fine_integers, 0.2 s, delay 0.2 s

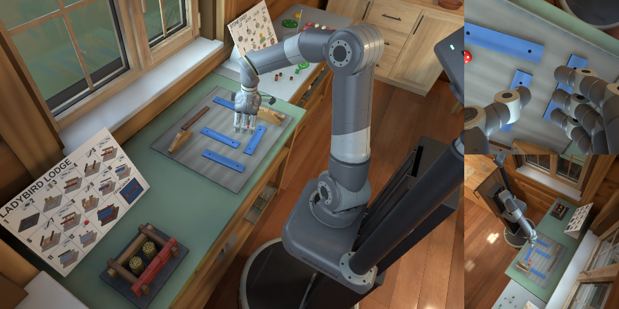R 489 -199 181, -2 0 -100, -36 93 1, 25, tips 0 -25 176, 30 23 178, 0 23 178, -30 23 178. Base. Camera 104 614 1025, 31 -58 -75, -85 -52 4
48889,-19948,18106,5736,-30745,-111,2512,0,-2540,17564,3034,2304,17765,0,2302,17805,-3034,2336,17795,0,0,0

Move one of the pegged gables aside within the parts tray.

49469,-32706,17188,2583,-31239,40,2575,0,-2555,17565,3034,2261,17760,0,2312,17800,-3034,2259,17784,1,0,-1
